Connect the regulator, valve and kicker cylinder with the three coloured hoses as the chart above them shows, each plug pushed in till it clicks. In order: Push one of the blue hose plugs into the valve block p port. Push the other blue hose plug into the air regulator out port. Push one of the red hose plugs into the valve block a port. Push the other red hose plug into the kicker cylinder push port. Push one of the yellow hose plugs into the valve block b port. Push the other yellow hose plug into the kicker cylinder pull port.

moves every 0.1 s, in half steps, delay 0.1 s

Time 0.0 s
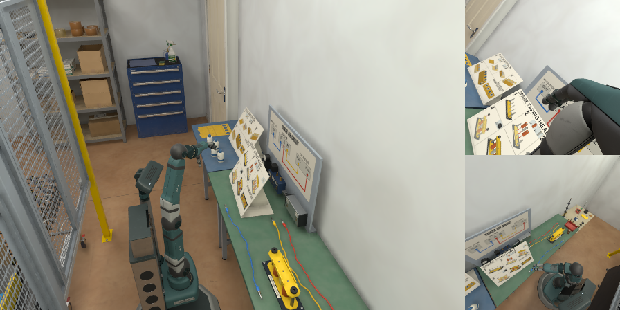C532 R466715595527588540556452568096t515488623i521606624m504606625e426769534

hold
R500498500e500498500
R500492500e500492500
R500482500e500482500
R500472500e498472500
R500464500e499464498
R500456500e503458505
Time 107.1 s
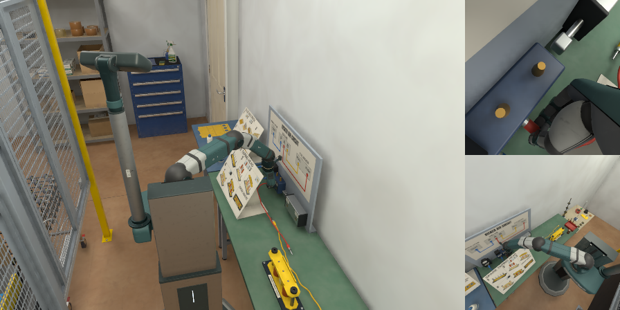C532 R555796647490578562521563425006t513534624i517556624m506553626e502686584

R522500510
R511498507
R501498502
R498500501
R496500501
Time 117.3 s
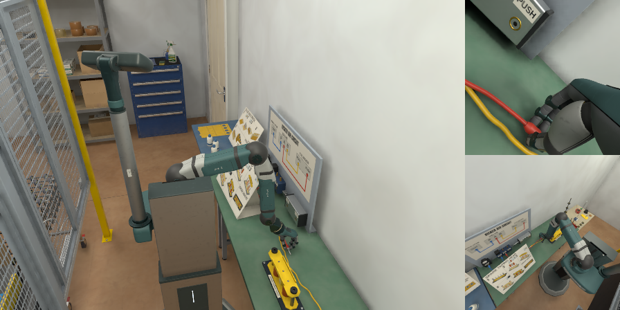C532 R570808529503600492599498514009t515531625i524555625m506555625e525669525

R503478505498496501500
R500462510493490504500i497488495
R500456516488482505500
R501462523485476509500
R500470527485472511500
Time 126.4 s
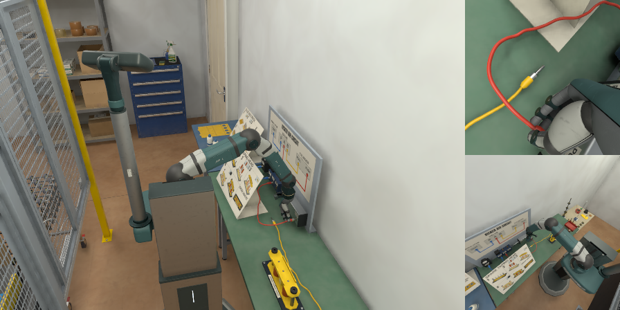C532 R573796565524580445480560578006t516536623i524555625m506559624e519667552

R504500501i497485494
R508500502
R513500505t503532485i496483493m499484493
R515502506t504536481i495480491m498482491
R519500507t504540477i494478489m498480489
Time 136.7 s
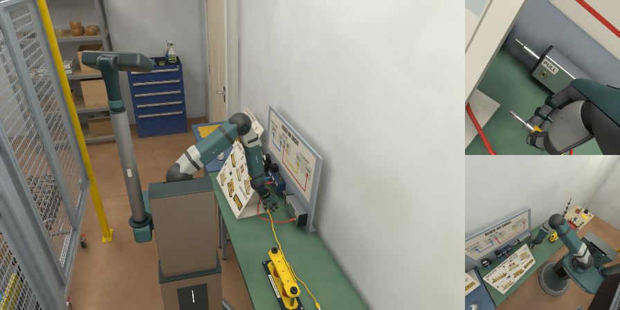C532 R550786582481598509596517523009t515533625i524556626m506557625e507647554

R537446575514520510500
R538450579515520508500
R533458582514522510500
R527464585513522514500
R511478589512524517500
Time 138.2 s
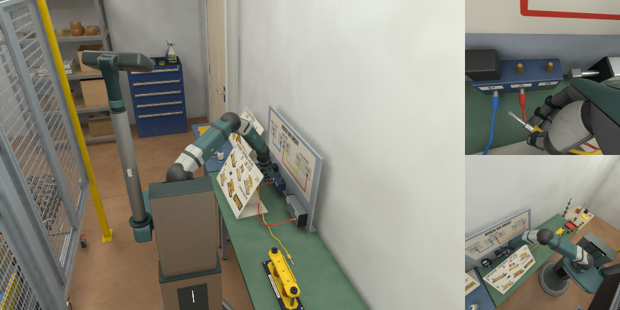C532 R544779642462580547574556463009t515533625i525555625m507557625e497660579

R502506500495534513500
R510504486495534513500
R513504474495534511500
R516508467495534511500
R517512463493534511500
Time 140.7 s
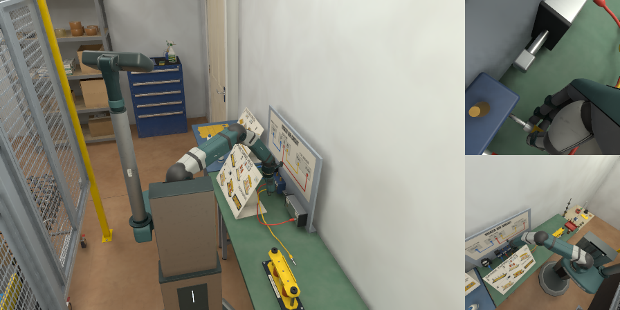C532 R555796632496578563512563423009t515532625i525555625m507557625e504674579

R506500501
hold
Rt506526490i495486494m499487493
hold
Rt507530488i495484493m498485492
R504500501t507536483i495481491m497482490
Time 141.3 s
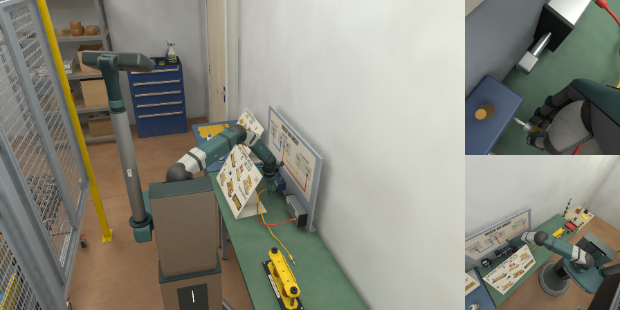C532 R556796632496578563512563423009t515532625i524555625m507557625e505675579

R510500502t508537483
R512500503
R514498503t507538482i492482491
R513496505
R513498507
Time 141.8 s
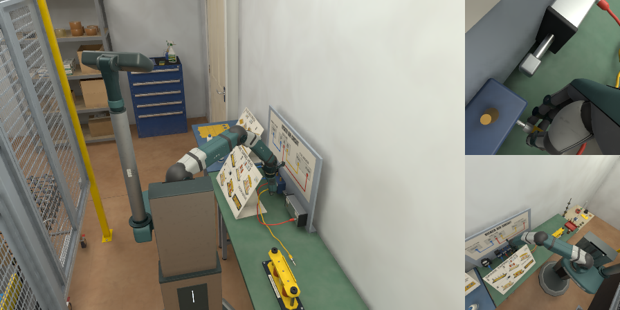C532 R558796632495578562512562423008t514532625i528553625m508556625e505677579

R515498508
R511498505
hold
Rt509539482i491482491m497482490
hold
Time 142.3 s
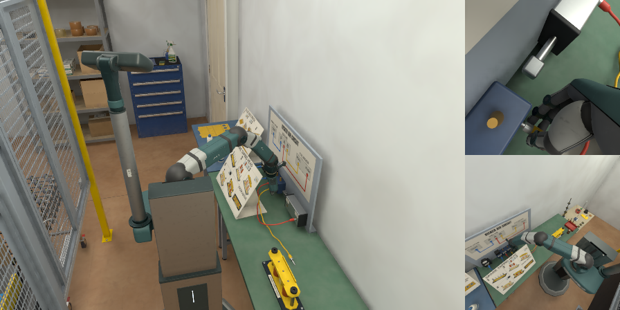C532 R559796633496578562512562423008t515532625i527553625m508556625e506677579

hold
hold
R502500500t506524491i496488495m498489494
R498500500500498500500t501504499i500498499m500498499
R491500502500490498500t500498500i500502500m500502500
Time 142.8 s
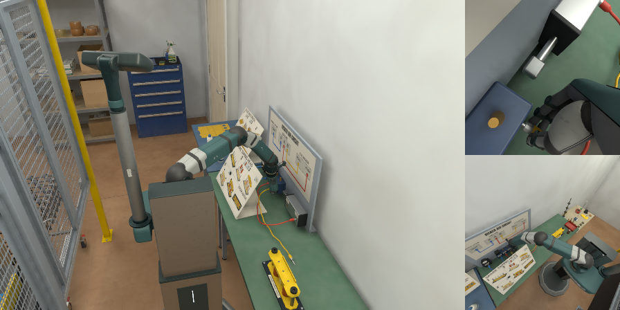C532 R559796633495578563513563423009t515531625i525554625m508557625e505677578

R483500504501482496500t500496500i500504500m500504500
R479500503501486496500t499494500i500508500m500507500
R485498501t500496499i499509499m499507500
R492498500t500500499i498508499m499504500
R498500500500500500500t500502499i498503500
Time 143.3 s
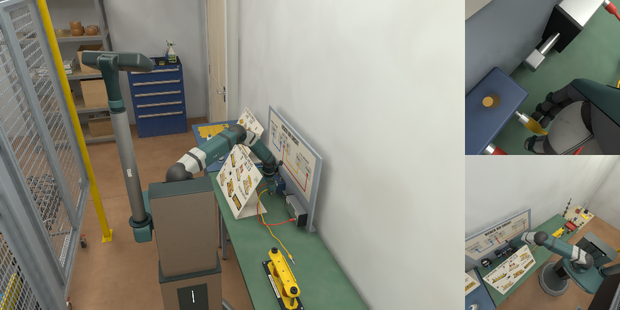C532 R555796633492577563520563425024t515526625i525565625m507565625e504674579

Rt500503500i499500500m499500500
Rt500506500i500497500m499495500
Ri500496500
Rt500505500
Rt500504500i500496500m500495500
Rt500504500i500496500
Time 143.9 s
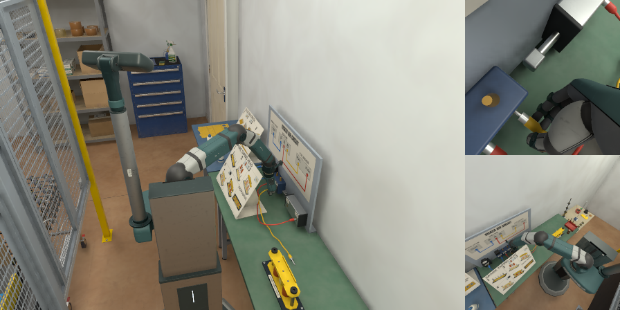C532 R555796633492577563520563425013t515533624i524562625m506560625e504675579

Rt500504500i500496500m500495500
Rt500499500i500501500m500495500
Rm500494500
Rt500500499m500493499
Rm500493499
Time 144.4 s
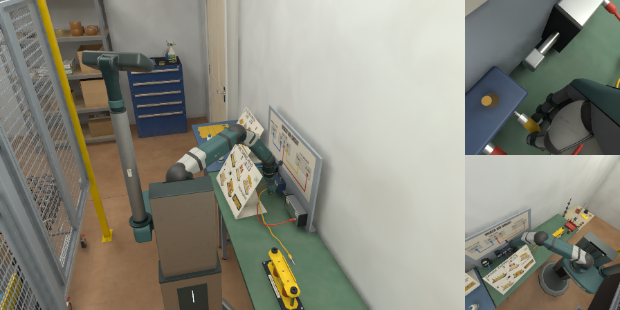C532 R555796633491577563520563425012t515532625i524562625m506555627e504675579

Rt501511497i499496499m499494497
Rt503528490i498488496m499487492
Rt506541479i497481492m498481487
Rt506543476i497481492m497478486
Rt506542476
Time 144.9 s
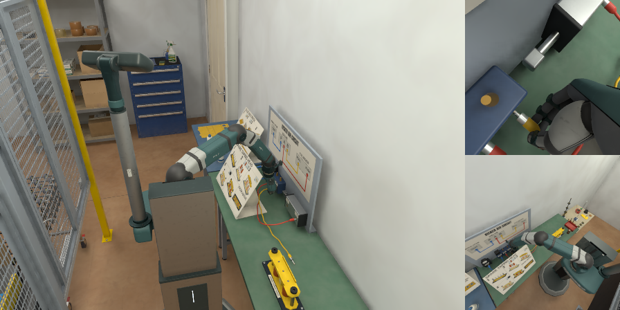C532 R555796633491577563521563425006t515535624i524558624m507554626e504674579

R506500501t506539479i497483493m497479488
R510500502t506540478i496482492m497478487
R514500501t507542476i496481491m497477486
R518500502t507543476
R519498505
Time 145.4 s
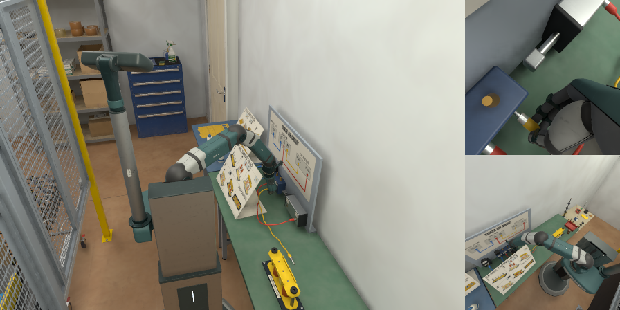C532 R556796633491578562520563425005t515536624i525558624m507554626e505676579

R521496507
R524496510
R526496511
R526498511
R520498509
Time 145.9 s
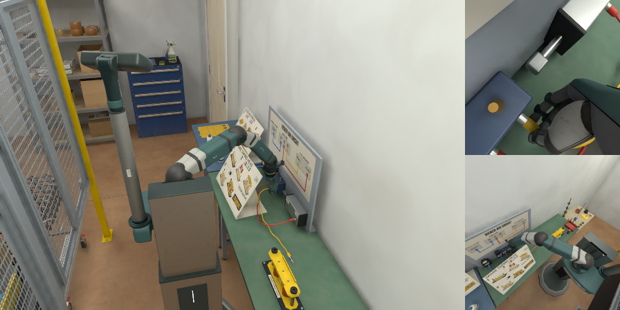C532 R558796634491578562520563425005t514536624i527557624m507554626e505677579

R519500507
R523500508
R525500506
R527498507
R527498509
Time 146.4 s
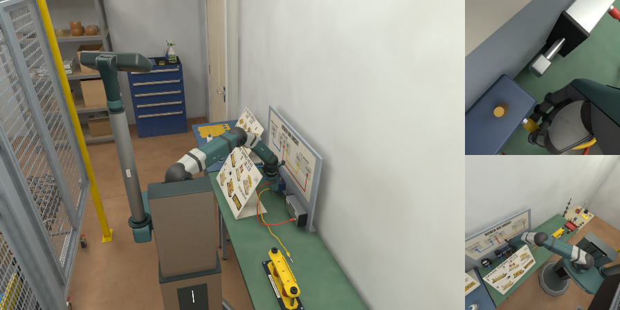C532 R559796634491578562520562424005t514535624i527557624m507554626e506679579

R524498510
R515498508
R505498505
R501498502
R498498501
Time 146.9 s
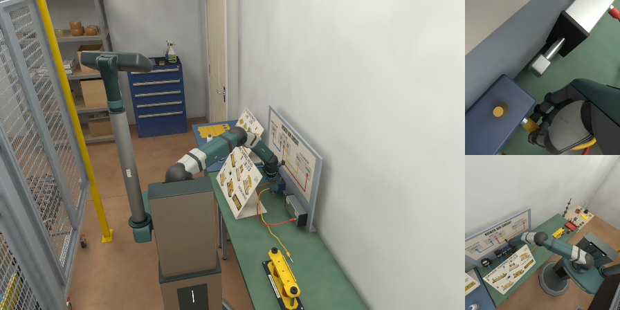C532 R558796634491578562520563425005t514536624i527557624m507554626e505677579

hold
hold
R500500502
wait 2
R498500501t506539478i493483493m497479487
Rt503522491i495492497m499492494
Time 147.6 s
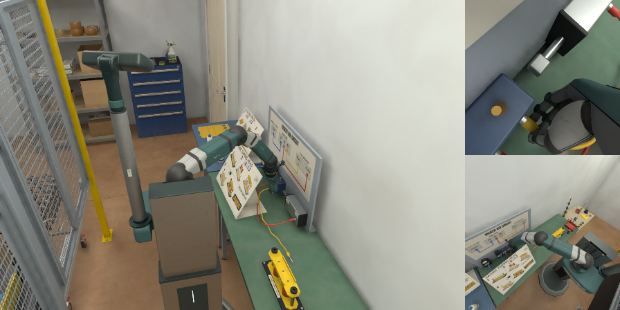C532 R558796634492577563520563425005t515536624i526558624m507554626e505676579

Rt501499499i498503500m500507498
R496500499t500491500i500508501m500512499
R496494493t501489500i500508500m500512499
R497484487t500490501i499507501m499508501
R498476481500498500500t500496500i499502500m499502500
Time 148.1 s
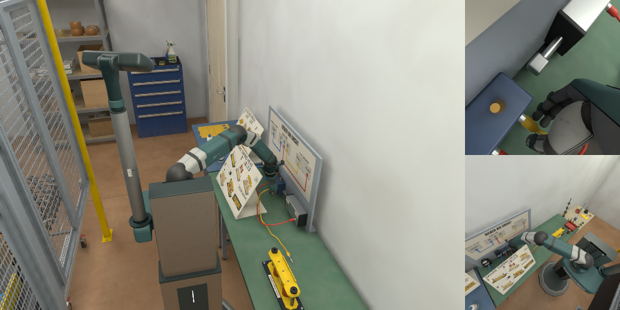C532 R557794633492577563520563425026t515527624i524567625m507568625e505674578

R501470480500496500500t500500501
R503464470500488498500t500501500i500499500m500499500
R504460458501480494500t500501500
R505460439502472492500
R506464425500468490500
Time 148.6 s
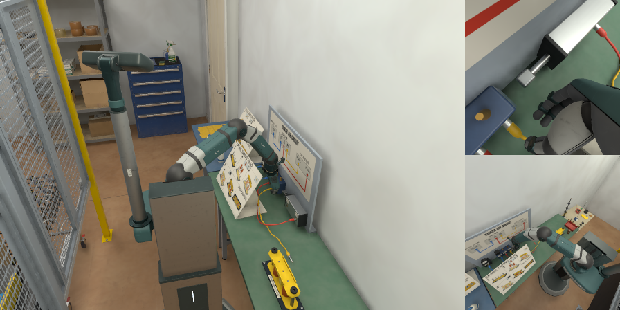C532 R558785623486577562533563429026t515526624i524567626m506567625e505662572

R508470416500466490500
R510474410499466487500
R509480403499466485500
R508484399498466483500
R509488397497468481500
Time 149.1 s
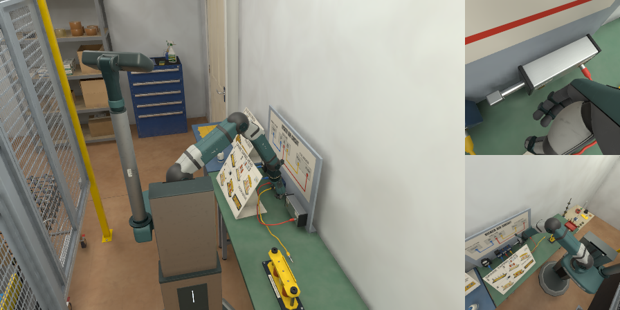C532 R560779599478580556560556443026t515527624i524567626m506567625e506650558

R509490397495470480500
R506494399495472478500
R505496402494474476500
R504500408492476475500
R504502415490476475500
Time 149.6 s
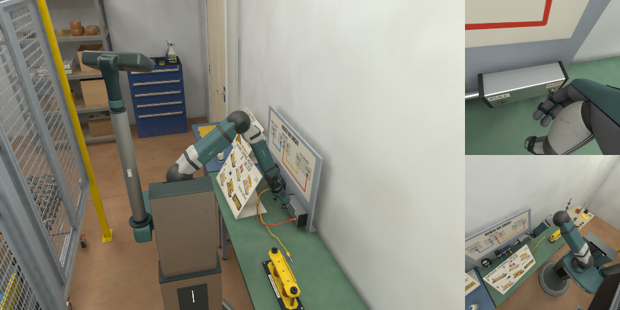C532 R562777574482587547583539459026t515527624i524567626m506567625e507643545

R503504422488476474500
R501502428488478474500
R499502436486478474500
R497504444486480474500
R497506452484480473500
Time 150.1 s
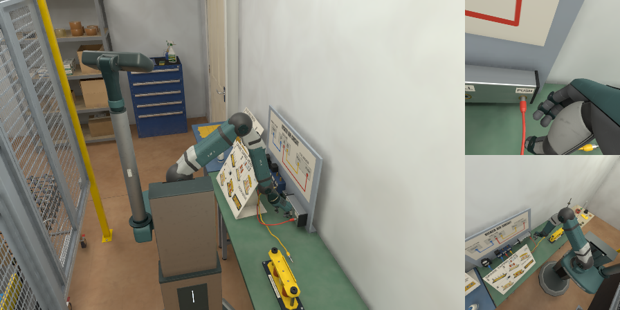C532 R563778556496594534596514474026t515527624i524567626m506567625e509643536

R496506458484480473500
R495506464484480473500
R493506471481480475500
R492508475481482475500
R493506480481482475500
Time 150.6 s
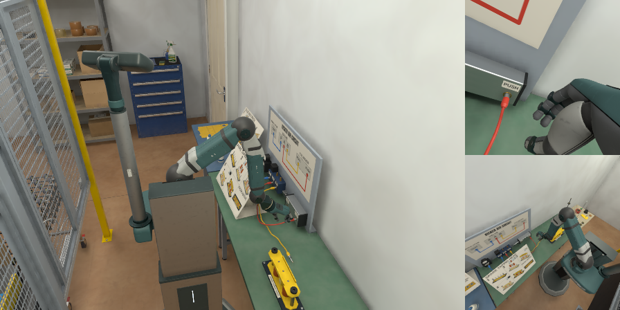C532 R562780546514597519599488492026t515527624i524567626m506567625e512646533

R491506485481482475500
R490506489480482474500
R489508493481482475500
R490506498481484477500
R492506500484486480500
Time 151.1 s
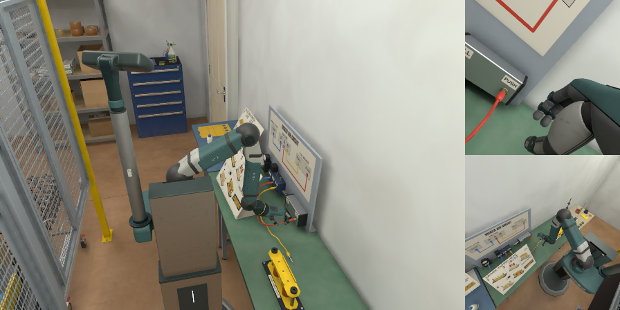C532 R560781543533594506593466511026t515527624i524567626m506567625e517653533

R493504502488488483500
R495504505491492487500
R495502503492494490500
R498502501495496495500
hold
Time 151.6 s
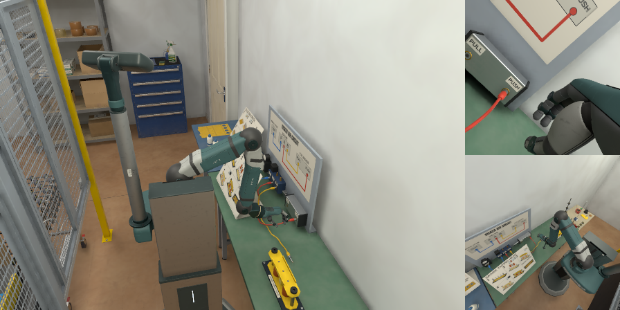C532 R559782543543590501588458521026t515527624i524567626m506567625e519658534

R500500502
hold
B499500500
B490500500
B475500500
B460500500
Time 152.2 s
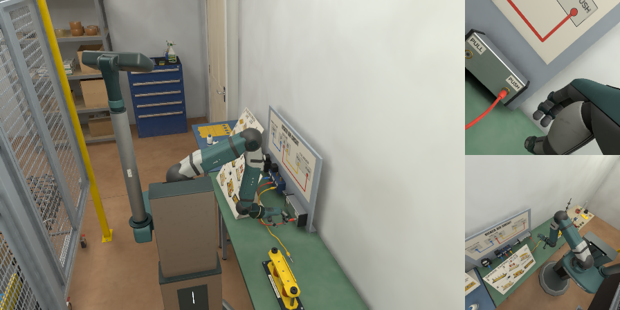C532 R560782540543590500588458522026t515527624i524567626m506567625e520658530

B452500499
B453500499
B462500500
B477500500
hold
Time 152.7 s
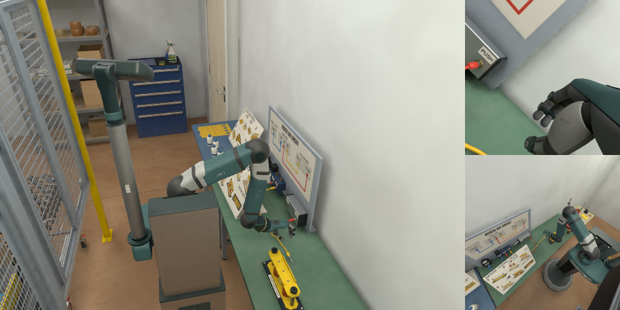C532 R565782519543590501588458521026t515527624i524567626m506567625e524658510

hold
hold
hold
hold
R502510500499500506500
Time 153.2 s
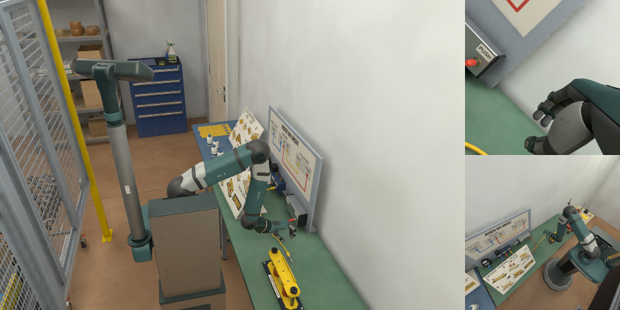C532 R565782519543590501588458521026t515527624i524567626m506567625e524658510

R506520499499500514500
R511532497497502522500
R514540493497502528500
R514550493496504532500
R514556493496504534500
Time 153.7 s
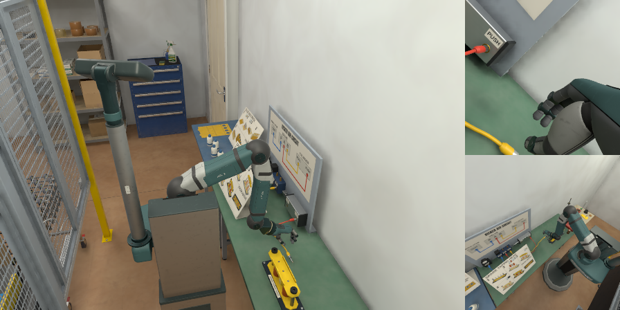C532 R567791518524597498595477521026t515527624i524567626m506567625e525659509

R514560493496502532500
R514562493497502528500
R510554494498502518500
R505544497500502510500
R500528498
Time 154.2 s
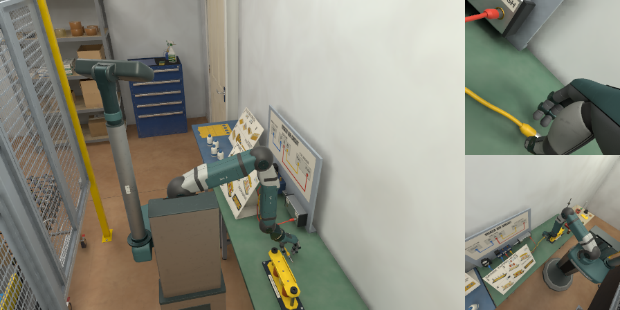C532 R569806517503600495598498519026t515527624i524567626m506567625e528667509

R500516500
hold
hold
hold
Rt500504500i500495500m500495500
hold
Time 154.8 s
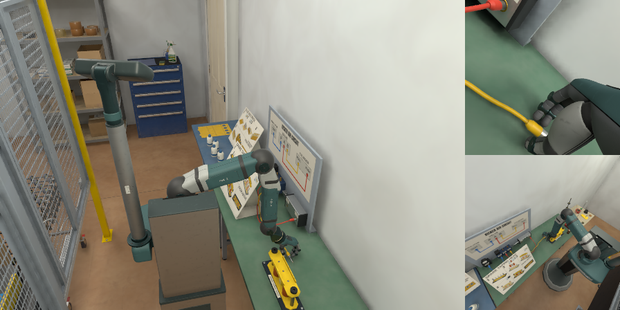C532 R569808517503600496598498519025t515527624i524566626m506566625e529668509

Ri500494500m500495500
Rt500505500i500494500m500495500
Rt500505500i500494500m500495500
Rt500506500i500494500m500495500
Rt500507500i500494500m500495500
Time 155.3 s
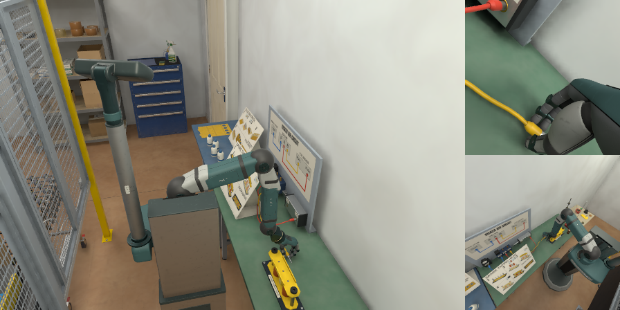C532 R568808517502600496598499519014t515528625i524557626m506558625e529668509

Rt500509499i500494499m500495500
Rt500505499i500499499m500497500
Rt501514496i499495498m500497498
Rt502523493i498491497m499493496
Rt503530489i497488495m499490494
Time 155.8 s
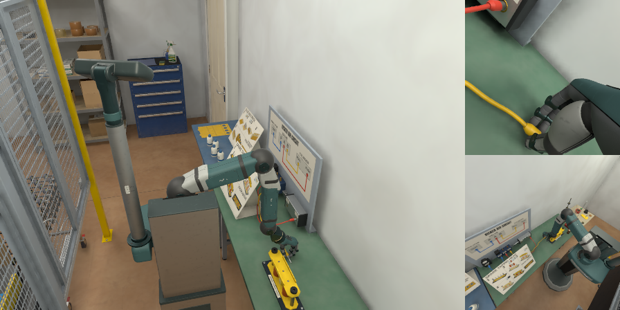C532 R568808517502600496598499519010t515530625i524554626m507555625e529668509

R502500500
R501490504498498500500i496487495m499489495
R501478513498492501500
R498466526493486502500m499489494
R496460540491480504500
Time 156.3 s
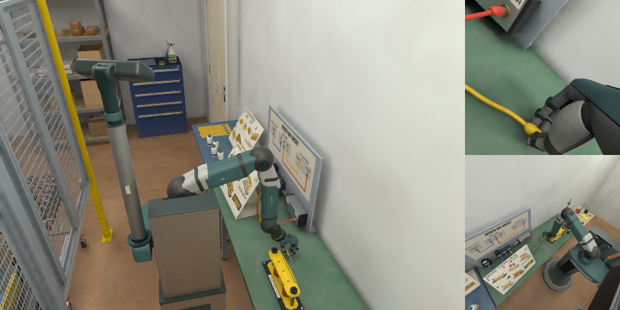C532 R568804519502600493597500524009t514532625i523555626m506555625e527664510

R494460556488472505500
R493462564488468507500
R492466568485466509500
R492468568485466509500
R492472568485466509500
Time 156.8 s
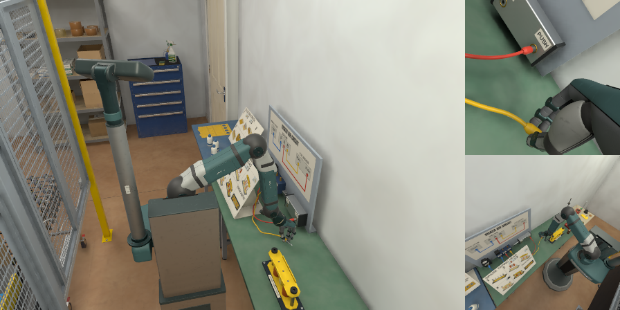C532 R567794534499598482586510549009t514531625i523554626m507555625e521655519

R492476566485466509500
R492476566485466509500
R491478564485466509500
R491482564486466507500
R489486561485466509500
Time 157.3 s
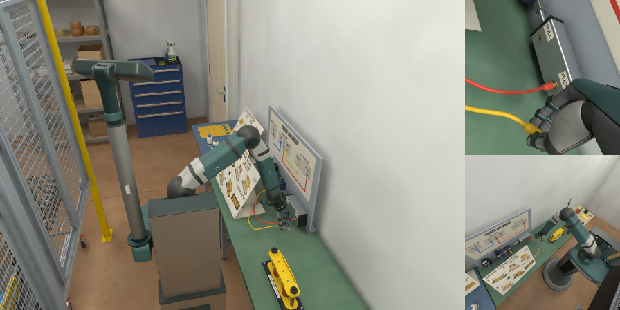C532 R565789550500595469566524571009t514531625i523554626m507555625e515651528

R492490560485466509500
R494494558485466509500
R492498558487466509500
R492500560487466509500
R493502560487466509500
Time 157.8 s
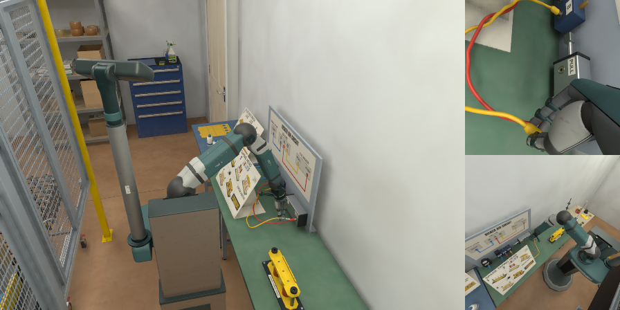C532 R563787564505590457539538584009t514531625i523554626m507555625e512653536

R493504560487466509500
R495506561487466509500
R495510561487466509500
R495512561487466509500
R495514561489466510500
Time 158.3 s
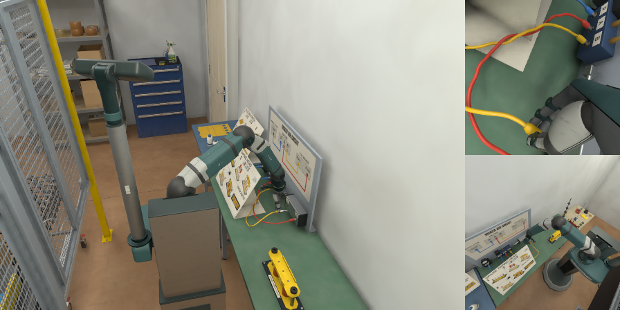C532 R562789579512585449508550586009t514531625i523554626m507555625e511662546

R496516559490468508500
R497518553492472508500
R499518545492478506500
R500516533495484505500
R501516521498488501500
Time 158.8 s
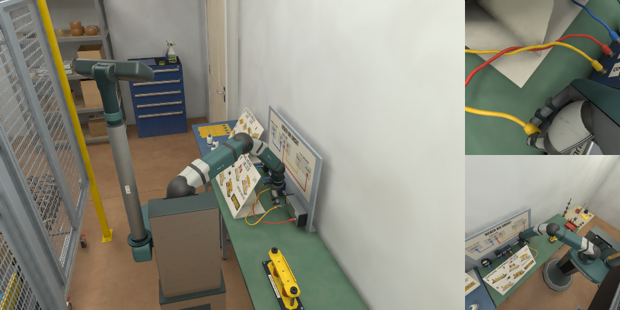C532 R562793591519582446485557581009t514531625i523554626m507555625e511674553

R502512511
R501508504500498500500
hold
R500500500
hold
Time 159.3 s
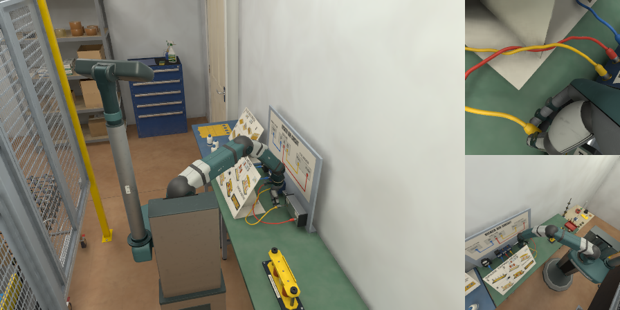C532 R562795593520582446483557580009t514531625i523554626m507555625e511677554

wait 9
Rt505526490i498486494m499488494
hold
hold
hold
hold
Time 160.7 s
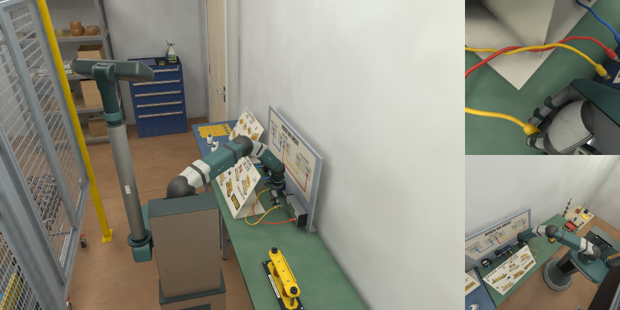C532 R562795593520582446483557580008t515531625i526553626m508555625e511677554

hold
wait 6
Rt506527490i495488495
hold
hold
hold
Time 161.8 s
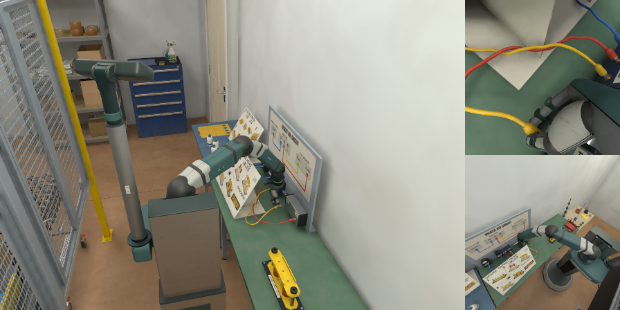C532 R562795593520582446483557580009t515531625i524554626m507555625e511677554

hold
hold
hold
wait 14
Rt503527490i497486494
hold
